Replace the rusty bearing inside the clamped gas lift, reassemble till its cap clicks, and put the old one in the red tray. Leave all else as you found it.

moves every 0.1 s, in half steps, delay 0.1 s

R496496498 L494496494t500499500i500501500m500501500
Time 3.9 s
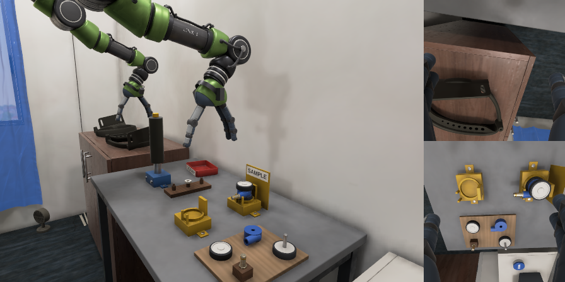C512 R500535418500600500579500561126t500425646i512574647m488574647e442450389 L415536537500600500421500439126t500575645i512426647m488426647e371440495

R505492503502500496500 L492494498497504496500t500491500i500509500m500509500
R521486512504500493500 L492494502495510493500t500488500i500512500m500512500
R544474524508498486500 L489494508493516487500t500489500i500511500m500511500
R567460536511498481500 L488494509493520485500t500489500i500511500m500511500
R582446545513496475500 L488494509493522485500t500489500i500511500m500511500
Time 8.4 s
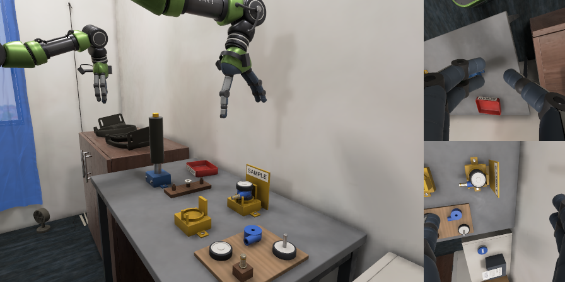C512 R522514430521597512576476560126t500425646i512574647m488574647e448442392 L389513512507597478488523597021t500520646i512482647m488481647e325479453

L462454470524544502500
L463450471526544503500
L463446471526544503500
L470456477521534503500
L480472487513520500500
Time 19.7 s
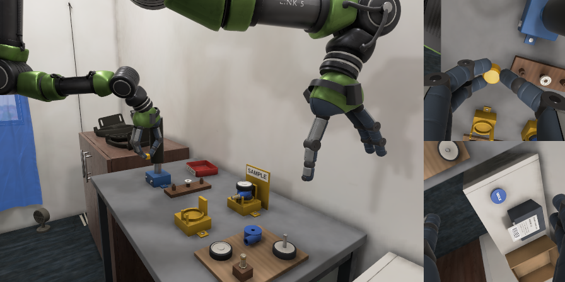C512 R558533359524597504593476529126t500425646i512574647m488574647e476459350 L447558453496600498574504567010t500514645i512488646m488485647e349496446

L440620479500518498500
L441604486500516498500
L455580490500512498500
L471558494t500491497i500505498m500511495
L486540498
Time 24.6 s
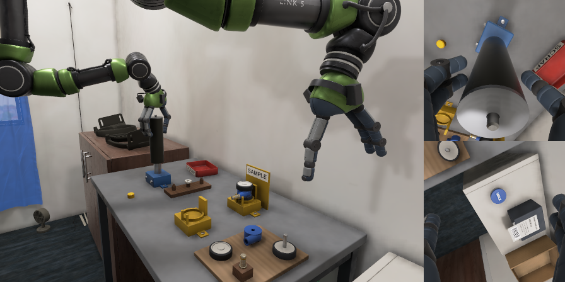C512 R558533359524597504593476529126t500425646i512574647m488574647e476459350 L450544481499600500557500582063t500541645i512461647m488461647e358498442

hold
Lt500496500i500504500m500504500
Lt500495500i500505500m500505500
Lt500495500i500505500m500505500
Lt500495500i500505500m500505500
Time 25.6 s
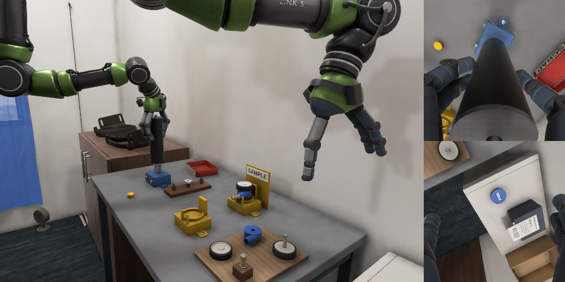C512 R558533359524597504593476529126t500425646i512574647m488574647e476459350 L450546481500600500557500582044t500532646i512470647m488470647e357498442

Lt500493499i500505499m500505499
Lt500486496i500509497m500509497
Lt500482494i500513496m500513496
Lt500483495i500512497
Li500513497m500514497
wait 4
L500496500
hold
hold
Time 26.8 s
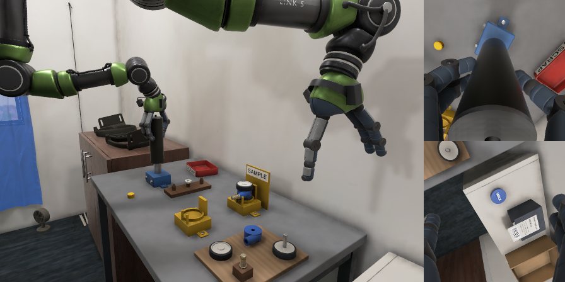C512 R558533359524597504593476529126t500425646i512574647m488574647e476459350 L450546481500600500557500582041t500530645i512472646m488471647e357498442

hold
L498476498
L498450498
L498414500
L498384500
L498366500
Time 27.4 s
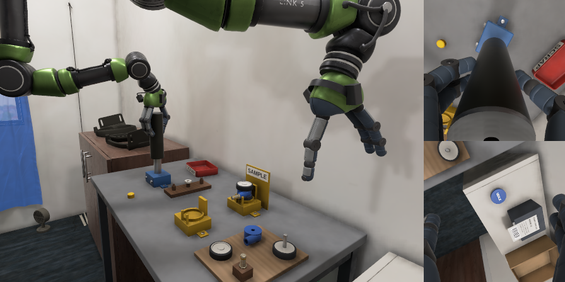C512 R558533359524597504593476529126t500425646i512574647m488574647e476459350 L450540481500600500557500582041t500529645i512471646m488471647e358498442

L498358500
L498358500
L498360500
L496372499
L495390503
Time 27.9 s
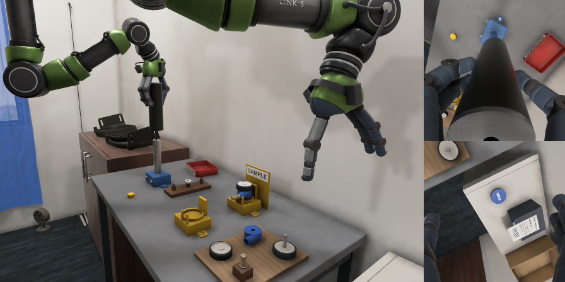C512 R558533359524597504593476529126t500425646i512574647m488574647e476459350 L450513481500600501557499582041t500529645i512471646m488471647e367498445

L489422523500496500500
L483456550500492500500
L475498579500488500500
L468534597500486500500
L468566600500484500500
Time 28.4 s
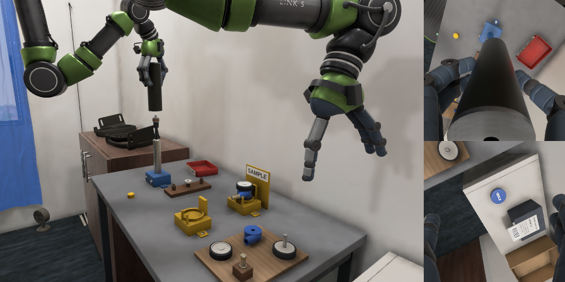C512 R558533359524597504593476529126t500425646i512574647m488574647e476459350 L448499488500600500554500584041t500529645i512471646m488471647e376498448

L469588595500482500500
L472606583500482500500
R496498499 L476616571500482500500
L480626558502482500500
L483630548502482500500
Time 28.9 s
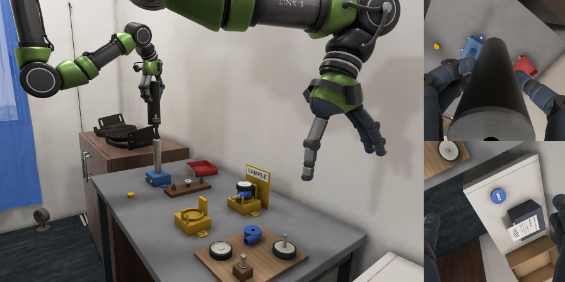C512 R558533359524597504593476529126t500425646i512574647m488574647e476459350 L443519508500600499543501590041t500529645i512471646m488471647e370498446

L487634538502482498500
L488638531502482498500
L489640523500482498500
L492638515500482498500
L495624509500484500500
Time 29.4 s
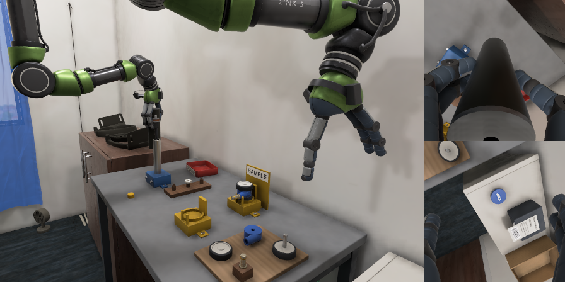C512 R558533359524597504593476529126t500425646i512574647m488574647e476459350 L441543515500600500532500595041t500529645i512471646m488471647e368498444

L495606503502486500500
L498580502
L498558500t500488497i500510497m500511497
L498534498t500496499i500503499m500504499
L498516498t500501500i500499500m500499500
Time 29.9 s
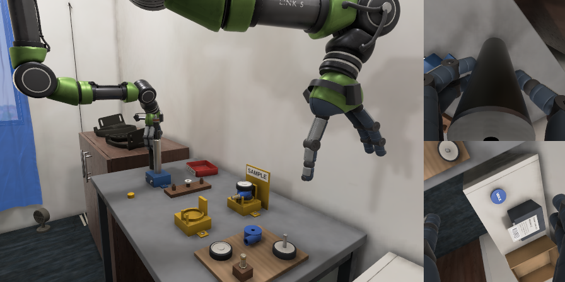C512 R558533359524597504593476529126t500425646i512574647m488574647e476459350 L440565516500600500524500597041t500530645i512471646m488471647e369498445

Lt500502500i500498500m500498500
Lt500503500i500497500m500497500
Lt500504500i500496500m500496500
Lt500508500i500492500m500492500
hold
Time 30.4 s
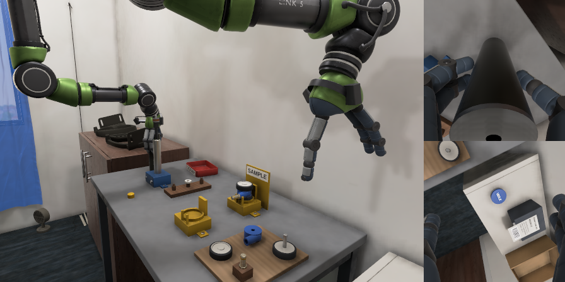C512 R558533359524597504593476529126t500425646i512574647m488574647e476459350 L440567516500600500524500597048t500533645i512468646m488468647e369498445

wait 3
Lt500500501
hold
hold
L498478500
L498456500
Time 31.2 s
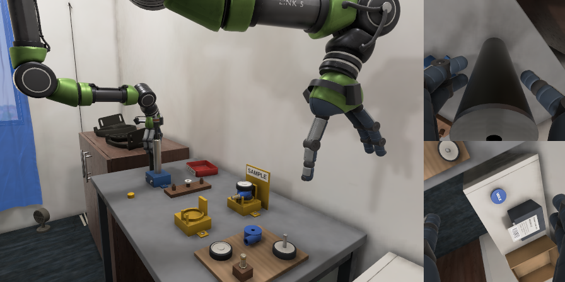C512 R558533359524597504593476529126t500425646i512574647m488574647e476459350 L440567516500600500524500597062t500540646i512461646m488461647e369498445

L498424500
L498402500
L498392500
L497398495t500496500i500504500m500504500
L487414480498506500500t500488500i500512500m500512500
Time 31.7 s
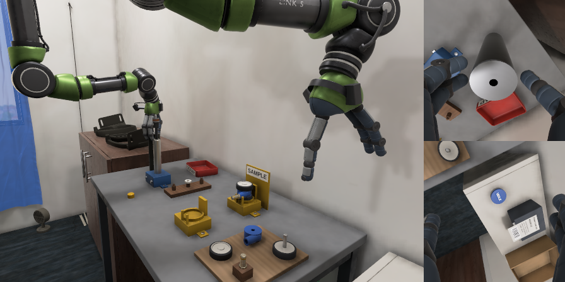C512 R558533359524597504593476529126t500425646i512574647m488574647e476459350 L440548516500600501524499597060t500539646i512462646m488462647e368498445

L475428462498512500500t500488500i500512500m500512500
L466430441498518502500t500488500i500512500m500512500
L464426422498522502500t500496499i500502500m500503499
L474422412496524501500t500491498i500506499m500507499
L487422405496526501500t500498500i500501500m500501500
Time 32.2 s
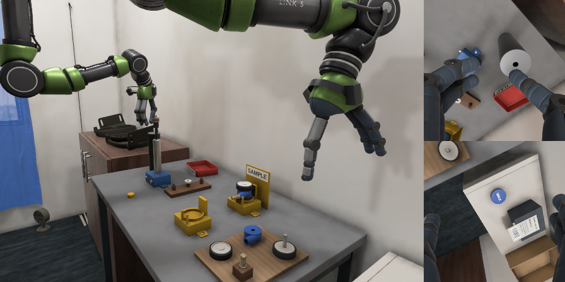C512 R558532359524597504593476529126t500425646i512574647m488574647e476459350 L435535506500600500533500594034t500526645i512474647m488475646e363498440

L511428405496526501500t500493498i500505499m500505499
L535440406496526501500t500501501i500502501m500501501
L560462416496524501500t500496499i500503499m500504499
L575482426496524501500t500503501i500500501m500500501
L572498446496520499500
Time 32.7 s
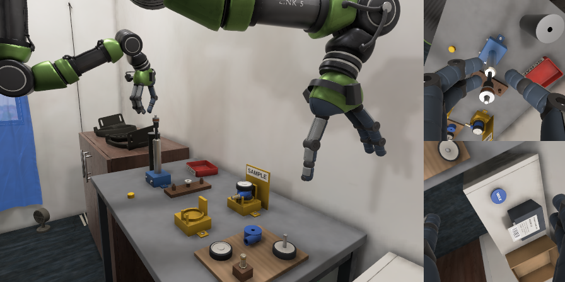C512 R558533359524597504593476529126t500425646i512574647m488574647e476459350 L441523488498600498550503587024t500520645i512479646m488479646e358498440

L558506464498514500500t500503501
L535508481498508500500
L518504490
hold
hold
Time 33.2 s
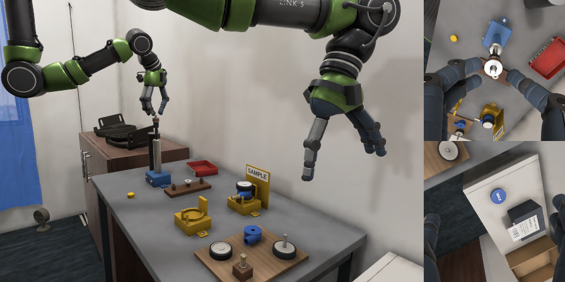C512 R558533359524597504593476529126t500425646i512574647m488574647e476459350 L450524482497600497557504582028t500523646i512478647m488478647e364498444

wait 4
L498500502
hold
hold
hold
L498510500
L496520499
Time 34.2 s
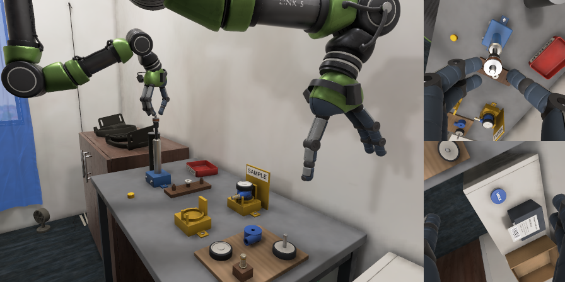C512 R558533359524597504593476529126t500425646i512574647m488574647e476459350 L450524482498600497557504582028t500523646i512478647m488478647e365498444

L496526499
L496526499
L498518500
hold
hold
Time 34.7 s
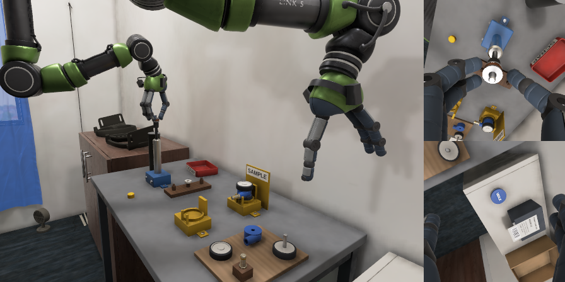C512 R558533359524597504593476529126t500425646i512574647m488574647e476459350 L450529482498600497557504582028t500523646i512478647m488478647e363498443

Lt500495500i500505500m500505500
Li500506500m500506500
Lt500495500i500506500m500506500
Lt500495500i500506500m500506500
Lt500495500i500506500m500501500
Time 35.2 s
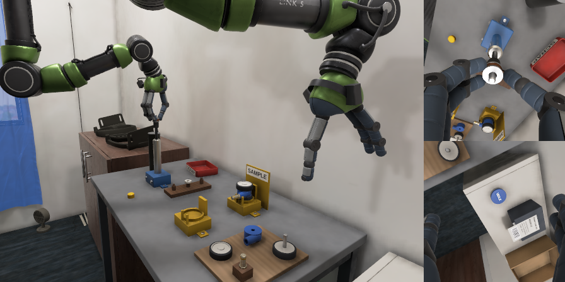C512 R558533359524597504593476529126t500425646i512574647m488574647e476459350 L450529482498600497557504582017t500518646i512484647m488483648e363498443

Lt500499499i500502499m500503499
Lt500496498i500504498m500505498
Lt500493497i500506497m500508497
L498498500t500494498i500505498m500506498
L498488500t500495498
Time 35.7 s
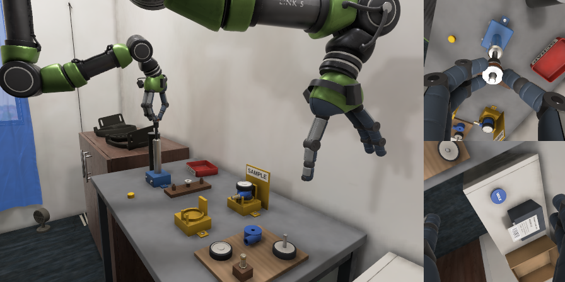C512 R558533359524597504593476529126t500425646i512574647m488574647e476459350 L450529482498600497557504582015t500517645i512485647m488484647e363498443

L498476500
L498462500
L502456500500502500500
L523460493
L548470487500506500500
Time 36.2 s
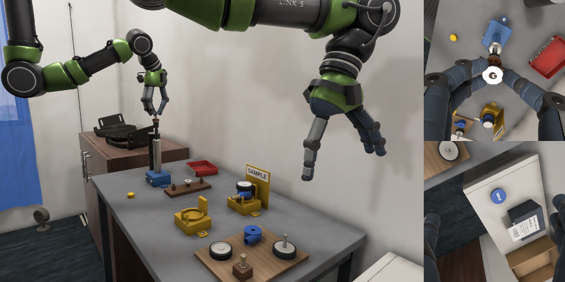C512 R558532359524597504593476529126t500425646i512574647m488574647e476459350 L451522481498600497557504582015t500517645i512485647m488484647e366498444

L580494479500508500500
L599520473500510500500
L605550472500510500500
L599574471500510500500
L586596474500510498500t500494498i500505498m500506498
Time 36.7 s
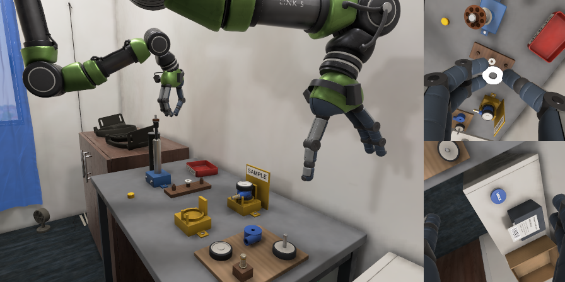C512 R558533359524597504593476529126t500425646i512574647m488574647e476459350 L468526477497600497561504579015t500517645i512485647m488484647e377498447

L576608478500510498500t500493498i500506498m500507498
L565618481500510498500
L557622484498510498500
L548628487498512498500
L544630488500512498500
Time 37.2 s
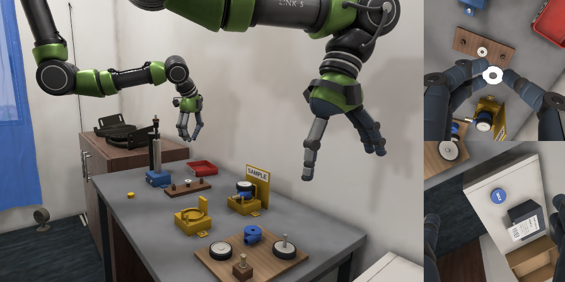C512 R558533359524597504593476529126t500425646i512574647m488574647e476459350 L484551473496600497568505574015t500517645i512485647m488485647e388496448

L538632489500512498500
L532626490500510498500
L521606493500508498500
L513580494500506498500
L506548497
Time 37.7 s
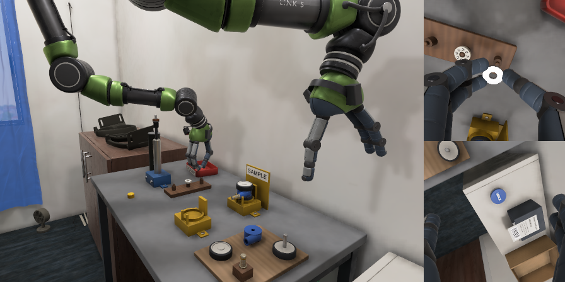C512 R558533359524597504593476529126t500425646i512574647m488574647e476460350 L490573471496600497572504569015t500517645i512485647m488485647e395495449

L502524498
hold
hold
hold
hold
L500508500
